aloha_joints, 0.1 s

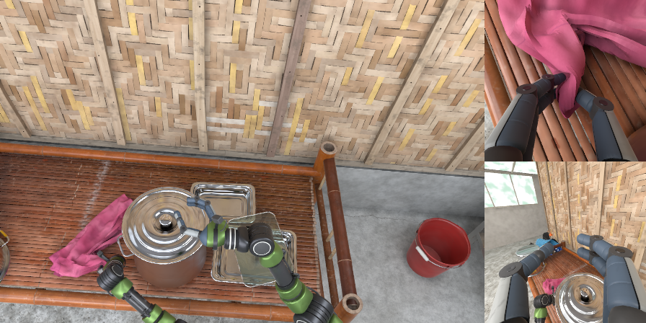R joints -59 109 36 41 -60 66, 450 495 694, 59 81 4, 81 -59 0, 35, tips 0 -27 146, 12 26 147, -12 26 146. L joints 59 55 63 37 -86 85, 526 862 25, 24 51 -83, 86 -50 -6, 0, tips 0 5 146, 12 -7 148, -12 -7 147. Torso joints 10. Camera -176 384 1783, 60 -3 -80, 4 -100 7
[1.038, 0.967, 1.092, 0.645, -1.497, 1.482, 0.00, 0.000, 0.005, 0.146, 0.012, -0.007, 0.148, -0.012, -0.007, 0.147, -1.033, 1.902, 0.622, 0.717, -1.042, 1.156, 0.28, 0.000, -0.027, 0.146, 0.012, 0.026, 0.147, -0.012, 0.026, 0.146, 0.010]

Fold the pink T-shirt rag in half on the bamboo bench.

[1.040, 0.959, 1.109, 0.649, -1.499, 1.483, 0.00, 0.000, -0.010, 0.138, 0.012, 0.008, 0.141, -0.012, 0.006, 0.141, -1.033, 1.902, 0.622, 0.717, -1.042, 1.156, 0.28, 0.000, -0.026, 0.146, 0.012, 0.027, 0.147, -0.012, 0.026, 0.147, 0.010]
